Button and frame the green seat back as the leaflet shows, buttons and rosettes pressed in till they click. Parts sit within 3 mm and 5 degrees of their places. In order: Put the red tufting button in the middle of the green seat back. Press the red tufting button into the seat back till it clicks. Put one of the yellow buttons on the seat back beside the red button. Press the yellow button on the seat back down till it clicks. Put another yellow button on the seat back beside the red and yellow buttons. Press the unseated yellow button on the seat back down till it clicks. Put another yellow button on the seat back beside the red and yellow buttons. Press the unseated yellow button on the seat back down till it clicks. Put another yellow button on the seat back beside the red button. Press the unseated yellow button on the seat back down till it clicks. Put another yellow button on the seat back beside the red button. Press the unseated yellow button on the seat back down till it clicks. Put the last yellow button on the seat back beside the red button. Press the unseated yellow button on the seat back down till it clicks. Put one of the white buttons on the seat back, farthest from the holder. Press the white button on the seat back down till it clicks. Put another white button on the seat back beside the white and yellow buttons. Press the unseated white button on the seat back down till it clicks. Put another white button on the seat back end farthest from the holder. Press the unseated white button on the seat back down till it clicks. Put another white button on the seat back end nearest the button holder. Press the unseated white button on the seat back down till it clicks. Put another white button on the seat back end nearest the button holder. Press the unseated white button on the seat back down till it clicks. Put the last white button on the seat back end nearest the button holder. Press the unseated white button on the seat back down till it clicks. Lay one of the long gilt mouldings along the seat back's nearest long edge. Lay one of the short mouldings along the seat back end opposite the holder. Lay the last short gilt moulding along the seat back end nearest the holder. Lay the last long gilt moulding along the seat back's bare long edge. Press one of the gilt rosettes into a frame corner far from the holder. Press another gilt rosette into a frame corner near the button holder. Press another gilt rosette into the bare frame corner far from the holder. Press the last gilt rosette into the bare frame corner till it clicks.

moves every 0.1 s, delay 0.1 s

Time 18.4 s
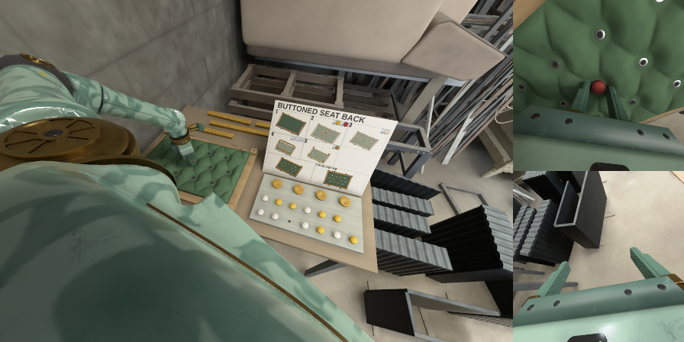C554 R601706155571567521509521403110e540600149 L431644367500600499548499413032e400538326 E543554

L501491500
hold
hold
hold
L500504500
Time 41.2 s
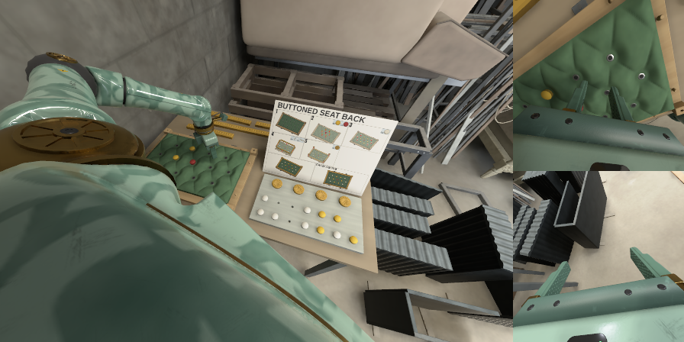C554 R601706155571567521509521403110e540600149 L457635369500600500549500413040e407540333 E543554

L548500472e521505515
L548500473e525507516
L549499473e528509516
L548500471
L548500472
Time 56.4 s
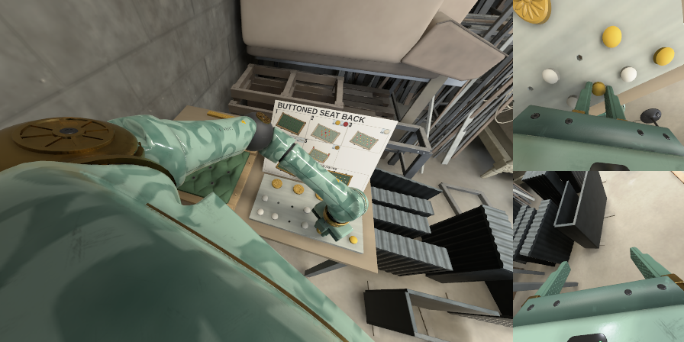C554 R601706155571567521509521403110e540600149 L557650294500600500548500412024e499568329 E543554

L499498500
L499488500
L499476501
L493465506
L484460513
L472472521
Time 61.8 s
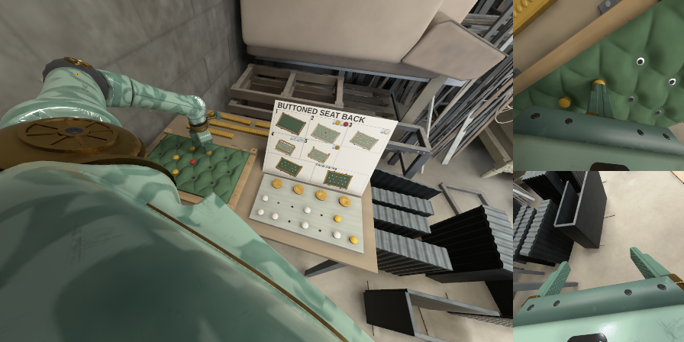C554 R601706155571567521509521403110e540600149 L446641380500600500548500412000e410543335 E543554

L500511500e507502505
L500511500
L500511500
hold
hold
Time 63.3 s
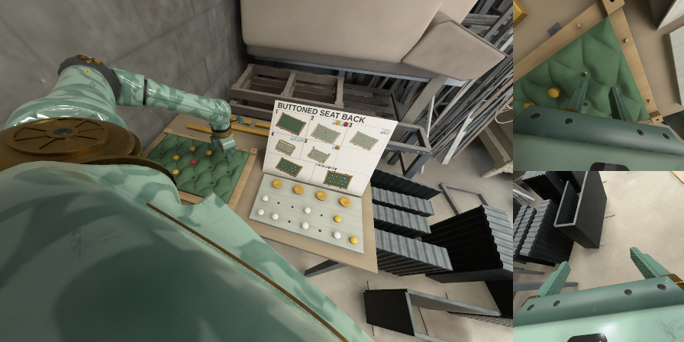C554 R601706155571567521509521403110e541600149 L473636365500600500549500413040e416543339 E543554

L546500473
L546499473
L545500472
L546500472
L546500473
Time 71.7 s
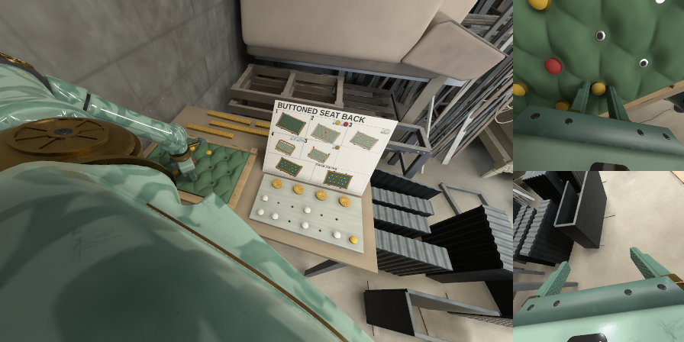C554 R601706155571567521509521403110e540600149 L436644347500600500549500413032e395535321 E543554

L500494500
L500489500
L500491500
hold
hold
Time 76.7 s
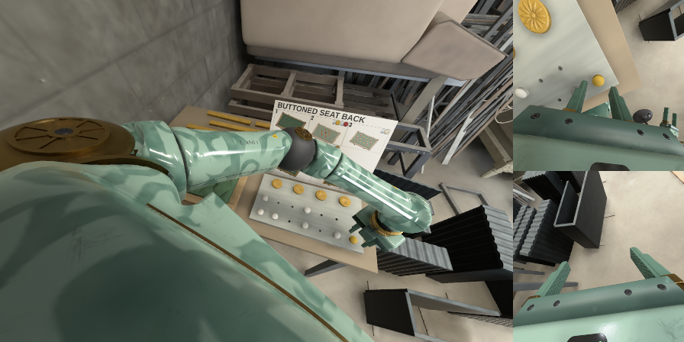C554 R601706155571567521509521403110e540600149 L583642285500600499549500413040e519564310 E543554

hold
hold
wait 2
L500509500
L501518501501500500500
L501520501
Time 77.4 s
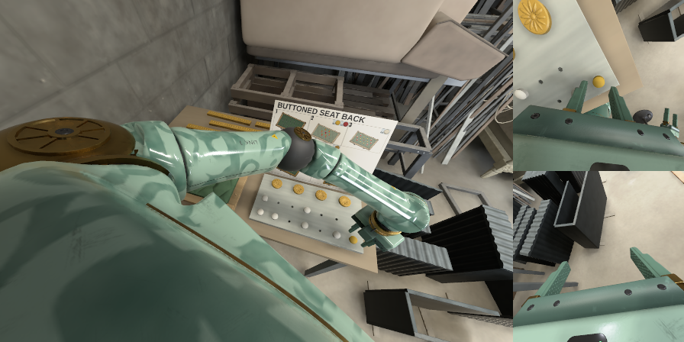C554 R601706155571567521509521403110e540600149 L583644285500600499548500413040e519565310 E543554

L500516500
L499508500
L499502500500500500500
L500500500
L500500500500500500460
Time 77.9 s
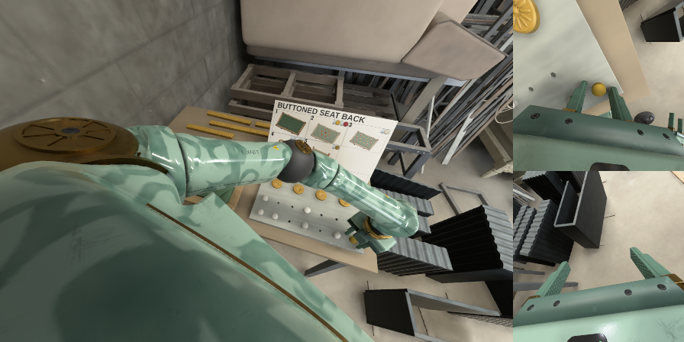C554 R601706155571567521509521403110e540600149 L583650285500600500548500413040e519568306 E543554

hold
hold
hold
L500497500
L500487500
L499476501
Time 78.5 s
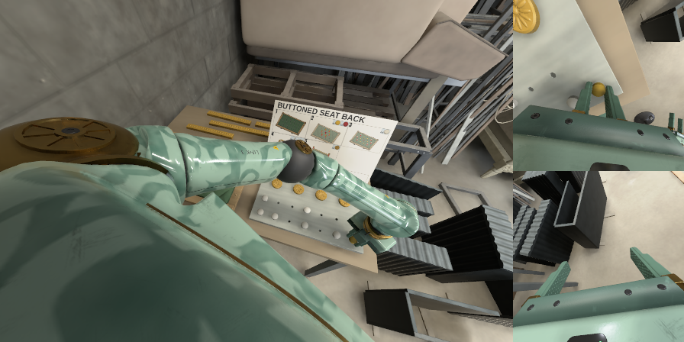C554 R601706155571567521509521403110e540600149 L583650285500600500548500412024e519568306 E543554

L491466505e495478526
L481461510
L468471518
L458485524
L453495526
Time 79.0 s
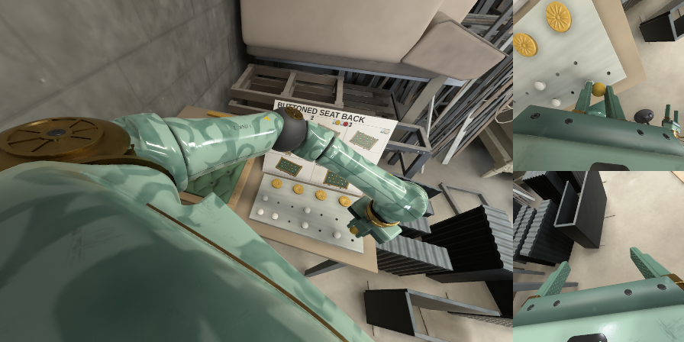C554 R601706155571567522509521403110e540600149 L575634290501600501548500412024e513558322 E543554

L452499527
L452501526
L452501526
L452501527
L452500527
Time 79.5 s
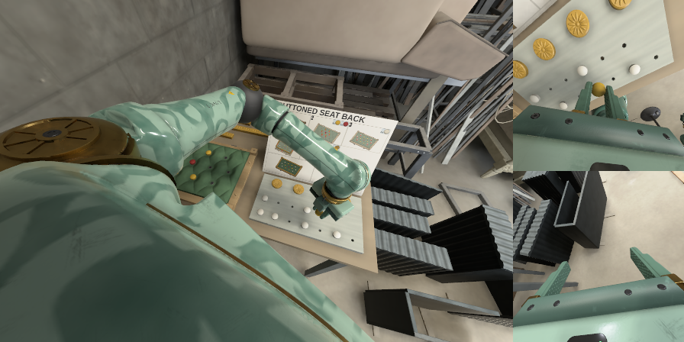C554 R601706155571567522509521403110e540600149 L550632304500600500548500413024e491554340 E543554

L452500527
L452501527
L452501527
L452500526
L453500526
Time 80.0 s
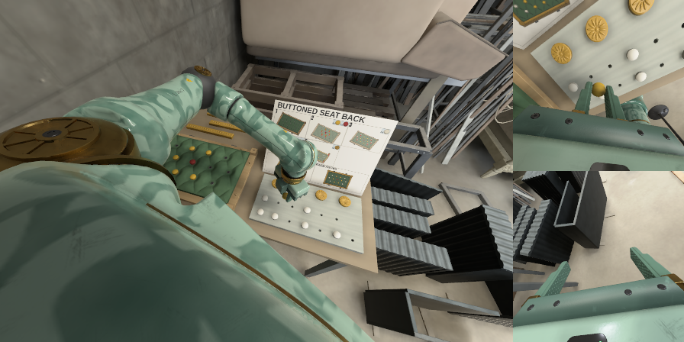C554 R601706155571567522509521403110e540600149 L524633319500600500548500412024e463552349 E543554

L453500527
L453500526
L453500526
L453500526
L453500526
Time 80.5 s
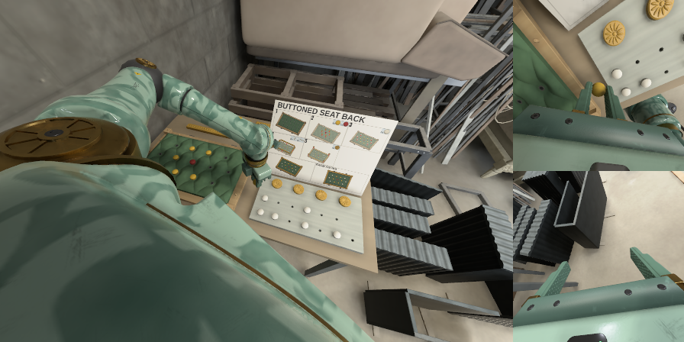C554 R601706155571567522509521403110e540600149 L498633334500600500548500412024e433547346 E543554

L453500526
L453500527
L453500527
L453500526
L454500525
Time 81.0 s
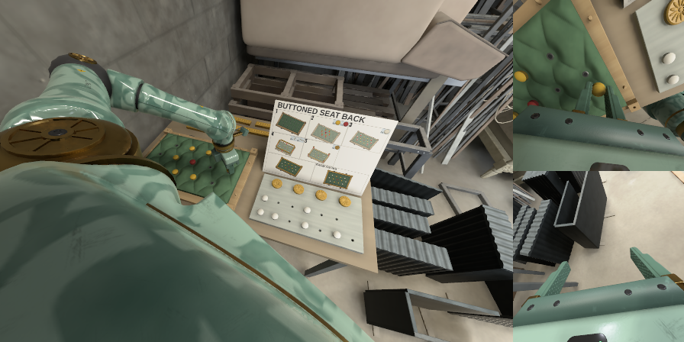C554 R601706155571567522509521403110e540600149 L472633349500600500548500413024e411541336 E543554

L457499524
L465499520
L476500513
L489500506
L497499502
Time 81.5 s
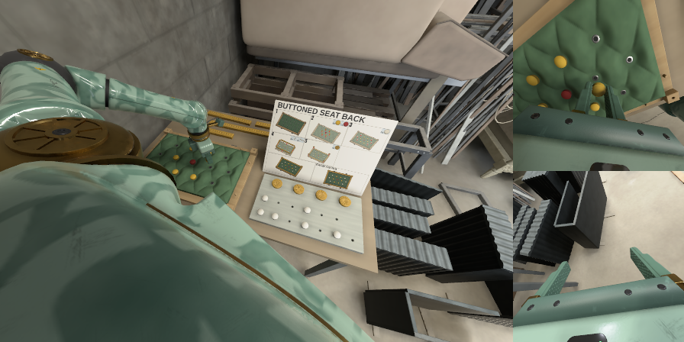C554 R601706155571567521509521403110e540600149 L452633360500600500548500413024e401537328 E543554

hold
L500500500499500500500
hold
hold
hold
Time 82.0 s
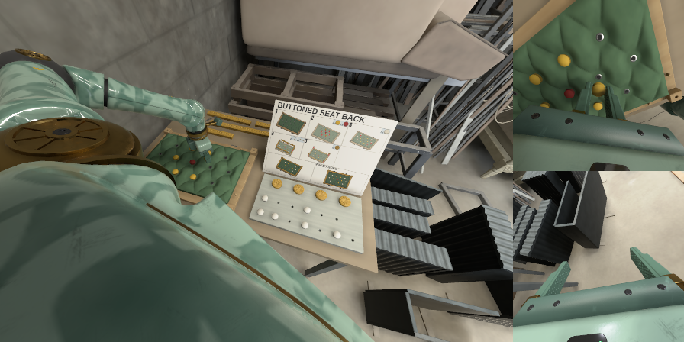C554 R601706155571567521509521403110e540600149 L451633361500600499548499413024e401537328 E543554

L501510499
L500521499
L500523500
L500520500
L500514500
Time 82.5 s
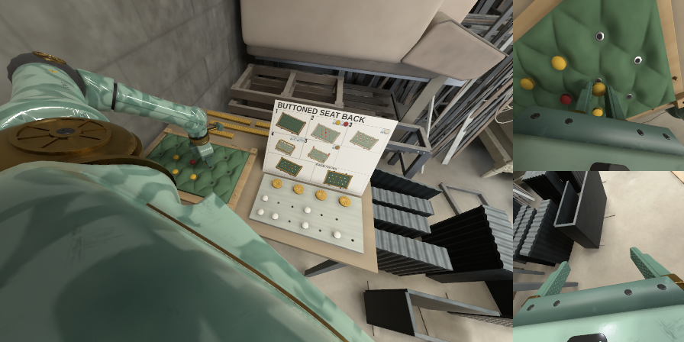C554 R601706155571567521509521403110e540600149 L451640360500600499548499413024e404539330 E543554

L500509500500500500510
L500504500500500500508
L500501500
hold
L500499500
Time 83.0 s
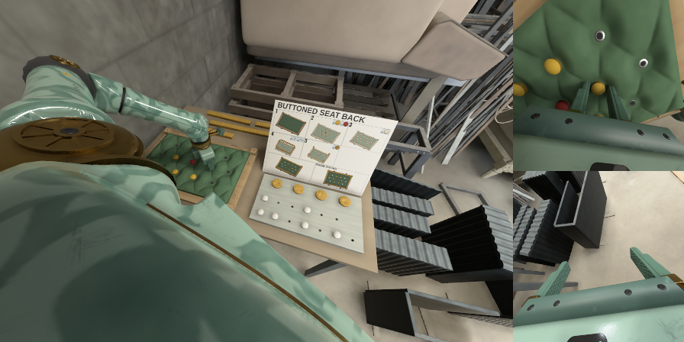C554 R601706155571567521509521403110e540600149 L451644360500600499548499412032e406540332 E543554

L500494500
L500489500
L500491500
hold
hold
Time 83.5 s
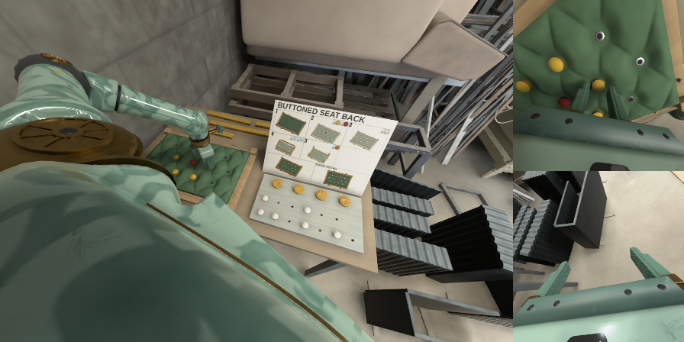C554 R601706155571567521509521403110e540600149 L451641360500600499548499413032e404539331 E543554

L500500500500500500469
hold
hold
hold
L500501500
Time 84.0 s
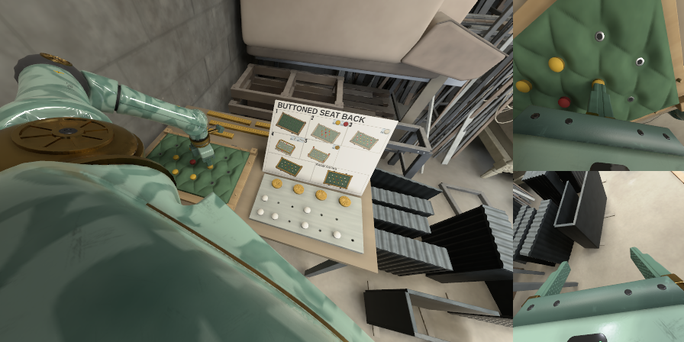C554 R601706155571567521509521403110e540600149 L451641360500600499548499413000e404539331 E543554

L500504500
L500508500
L500510500
L499512500
hold
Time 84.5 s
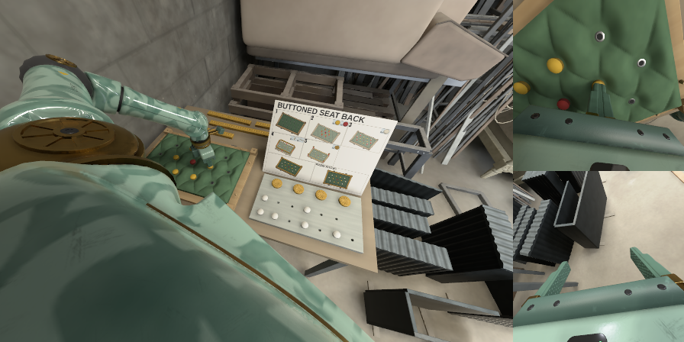C554 R601706155571567522509522403110e540600150 L451643361500600500548500413000e405540333 E543554

L499512500
hold
hold
L500500499
L503489498499500500516
L516479491
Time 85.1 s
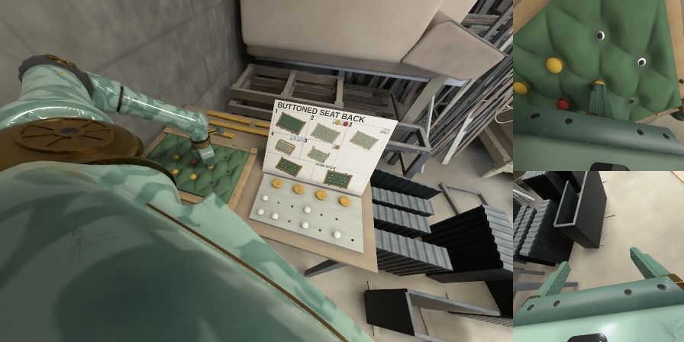C554 R601706155571567521509521403110e540600149 L451642360500600499549499413000e405540331 E543554

L530478481500500500531
L539486476
L544496474500500500503e519506516
L546501473e527508520
L546500473e530509520
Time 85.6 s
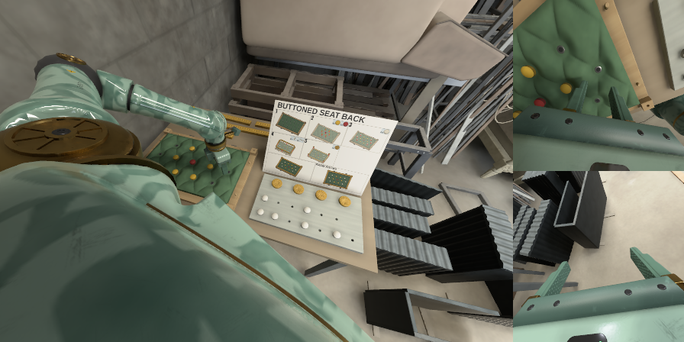C554 R601706155571567521509521403110e540600149 L470635349500600500549500413040e409541334 E543554

L546499471e535510520
L546499472
L546500473
L546501472
L544504473500500499500
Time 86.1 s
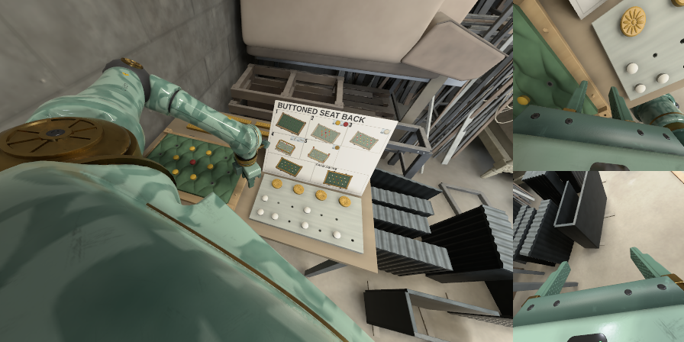C554 R601706155571567521509521403110e540600149 L495636334499600499548500412040e429547345 E543554

L539507476
L525513484
L510518494
L502513498
hold
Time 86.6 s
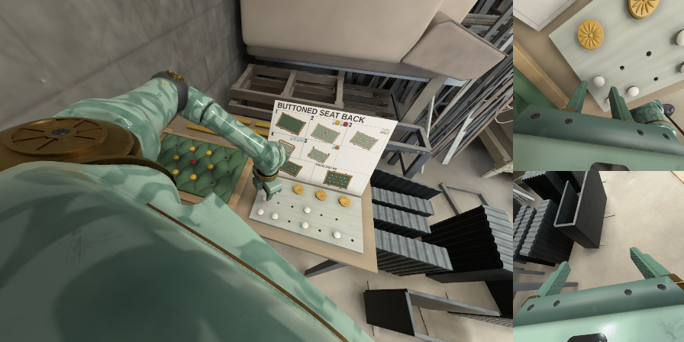C554 R601706155571567521509521403110e540600149 L509642325500600499549500413040e448554348 E543554

hold
hold
hold
hold
hold
L499509500
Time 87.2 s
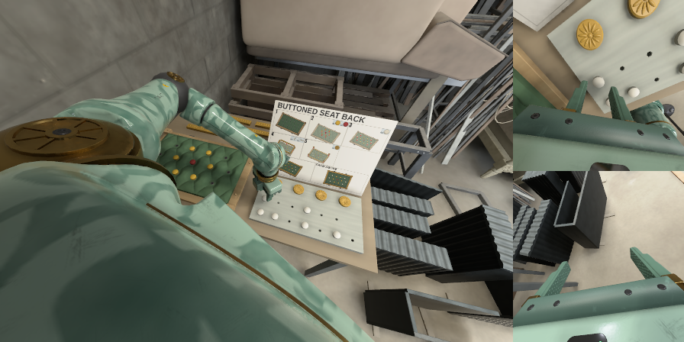C554 R601706155571567521509521403110e540600149 L509642325500600499548499413040e448555348 E543554

L499518500500500501500
L500519500
L500515500
L500508499
hold
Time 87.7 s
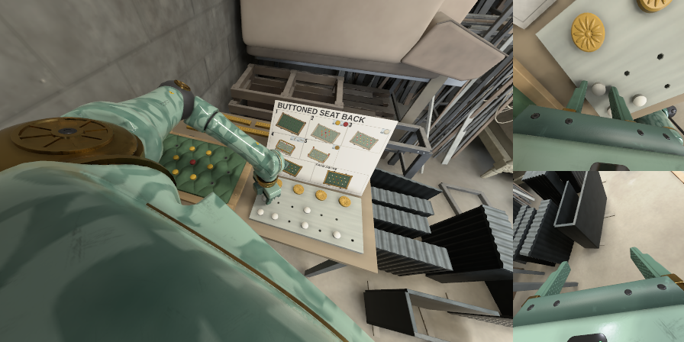C554 R601706155571567521509521403110e540600149 L509650325499600499548500413040e450559347 E543554

hold
L500499501500500500460
hold
hold
hold
L499498500
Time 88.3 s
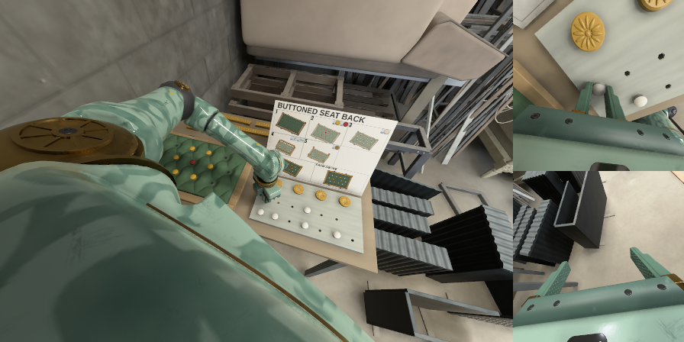C554 R601706155571567521509521403110e540600149 L509650325499600499548500412024e450559347 E543554

L499488500e499491503
L498475500
L490465504
L479461510500500500500
L465472516
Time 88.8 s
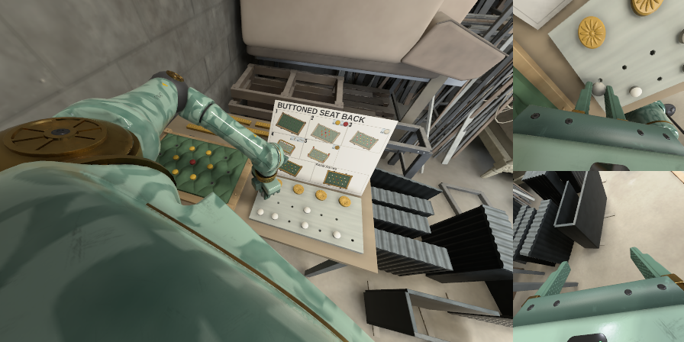C554 R601706155571567522509521403110e540600149 L507640326500600500548500412024e446553348 E543554

L455487520
L450496523
L450499523
L450500523
L450500523
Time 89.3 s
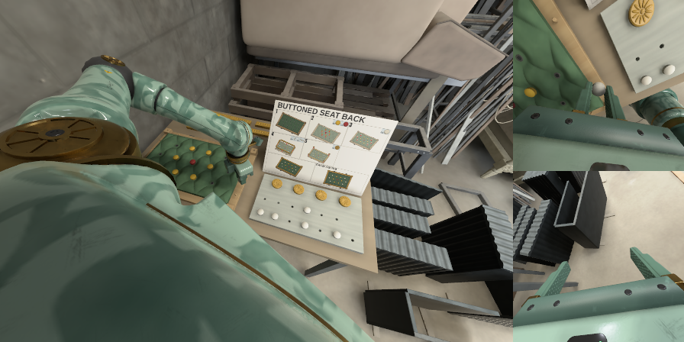C554 R601706155571567522509521403110e540600149 L484633337500600499548499412024e420544341 E543554

L450500523
L451500523
L451500523
L450500523
L450500523
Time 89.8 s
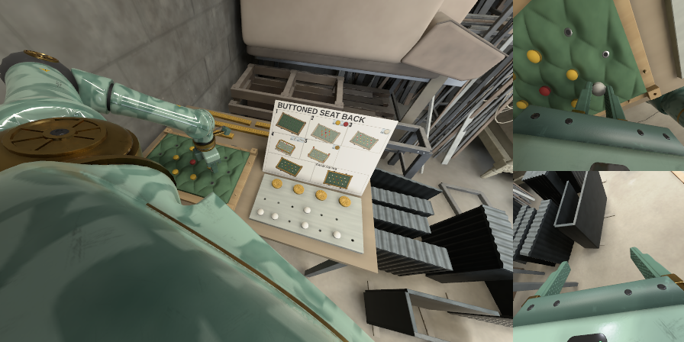C554 R601706155571567522509521403110e540600149 L457633349500600499548499413024e401537328 E543554

L451500522e484495481
Re501500500 L451499523e487498483
L451499523
L451500523
L450501522
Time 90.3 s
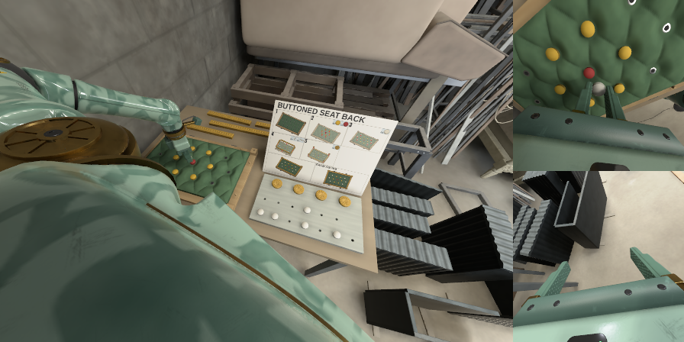C554 R601706155571567521509521403110e541600149 L427633364500600499549499413024e392534317 E543554

L450500523
L450499523
L452499522e502506505
L455500521e506507509
L464500517e508506510
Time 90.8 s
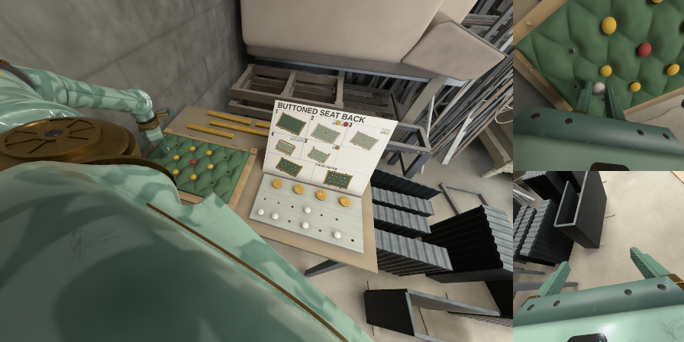C554 R601706155571567521509521403110e541600149 L402633375500600499549499413024e393534318 E543554

L475500512e507504508
L488499506e505503505
Le501501501
L500500500
hold
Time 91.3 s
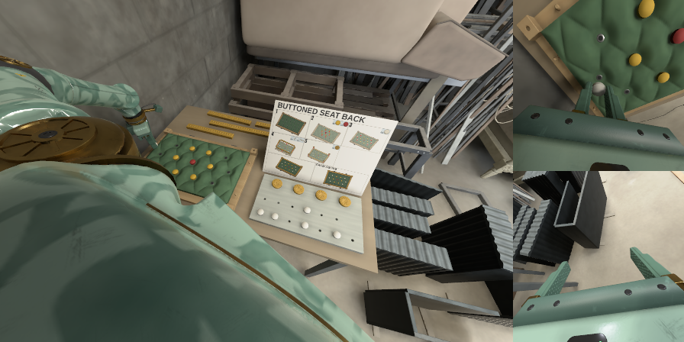C554 R601706155571567521509521403110e541600149 L390633381500600500548500413024e395536321 E543554

hold
hold
hold
L501510499
L501521499
L500523500
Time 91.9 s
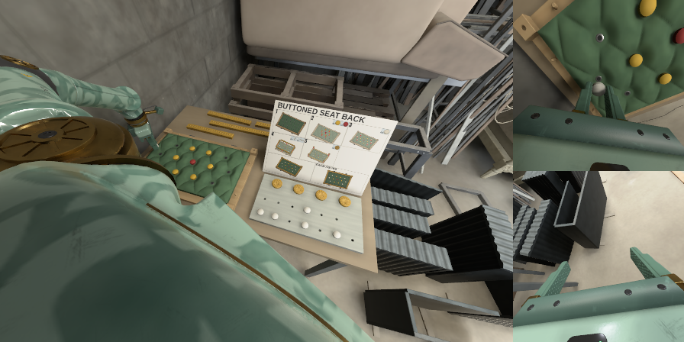C554 R601706155571567521509521403110e541600149 L391638381500600500548500412024e398538324 E543554

L500519500
L500514499
L500509500500500500510
L500505500500500500508
L500500500
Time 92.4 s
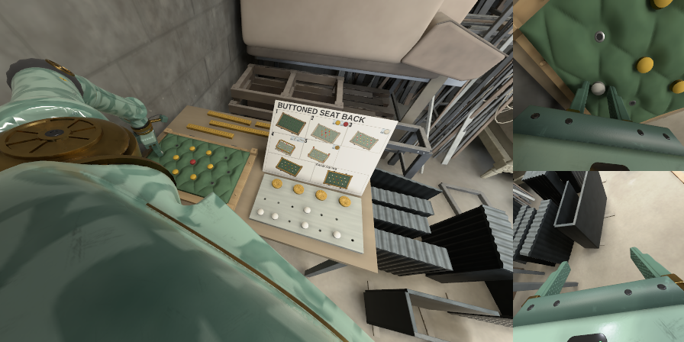C554 R601706155571567521509521403110e541600149 L391645381500600500548500412034e402540329 E543554

L500495500
L500489500
L499491500
hold
hold
